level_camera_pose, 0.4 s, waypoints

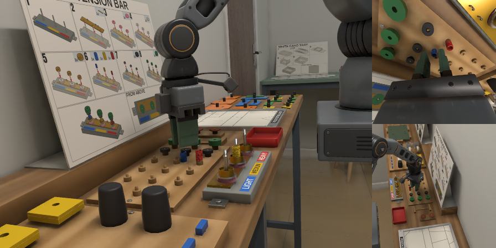R -14 156 652, 1 100 0, 39 0 -92, 22. Camera 202, -1 19 98, 100 8 0
R496539413501600500539500408022

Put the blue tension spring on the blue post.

R496545413501600500540500408022
